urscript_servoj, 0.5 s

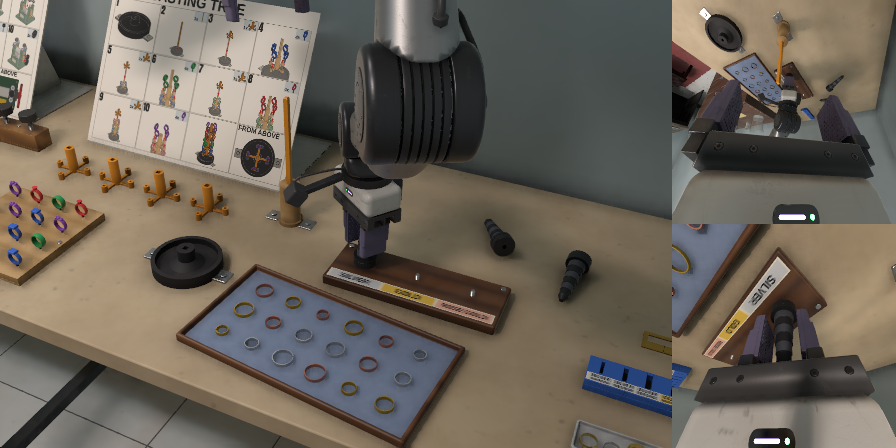R joints -31 13 -21 98 0 -64 66, 131 -189 61, 0 0 -100, 67 75 0, 31. L joints 23 20 -62 118 46 -102 117, 279 14 319, -20 -18 -96, 67 -74 0, 94. Torso joints 726. Base. Camera -669 -430 670, 77 27 -57, 34 -94 0
servoj([-0.5397, 0.2234, -0.3660, 1.7017, -0.0065, -1.1201, 1.1590]) # right
rq_move(170) # right
servoj([0.4023, 0.3565, -1.0881, 2.0638, 0.8058, -1.7783, 2.0433]) # left
rq_move(0) # left
set_torso([0.726])
set_base([0.000, 0.000, 0.0000])

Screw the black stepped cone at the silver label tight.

servoj([-0.4618, 0.3716, -0.5579, 1.7010, 0.0459, -1.1164, 0.8282]) # right
set_base([0.000, 0.000, -0.0002])
